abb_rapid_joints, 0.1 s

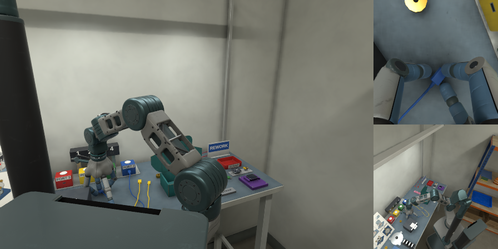R joints 22 -88 43 79 4 51 105, 427 386 18, 8 9 -99, 75 -66 0, 26, tips 0 -22 157, 25 0 157, 0 22 157, -127 0 135. Torso joints 570. Base. Camera -305 -121 543, 94 18 -27, 19 -98 0
MoveAbsJ [22.1,-88.5,42.8,79.4,3.7,50.9,104.7], vmax, fine, tool0;
g_MoveTo 25.6;
Set_thumb [0.0,-22.3,157.2];
Set_index [25.3,0.0,157.0];
Set_middle [0.0,22.3,157.2];
Set_ring [-127.0,0.0,135.0];
Set_torso [569.9];
Set_base [0.0,0.0,0.0];

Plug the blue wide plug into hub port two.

MoveAbsJ [22.0,-88.3,43.0,79.3,3.6,51.1,104.7], vmax, fine, tool0;
g_MoveTo 20.7;
Set_thumb [0.0,-19.3,157.2];
Set_index [27.1,0.0,158.1];
Set_middle [0.0,20.3,157.2];
Set_ring [-127.3,0.0,134.8];
